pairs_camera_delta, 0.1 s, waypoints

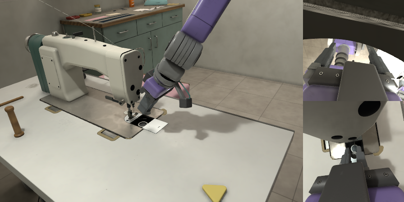R -17 16 713, -40 59 70, 61 -40 69, 19. L 180 150 9, 6 88 46, -79 -24 56, 94. Camera 403, -6 -88 -46

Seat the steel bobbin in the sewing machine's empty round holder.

R: position x=-13 y=+19 z=+23 rotation rx=+0.1 ry=-0.1 rz=+0.0 grip=-4 | L: position x=+0 y=+0 z=+0
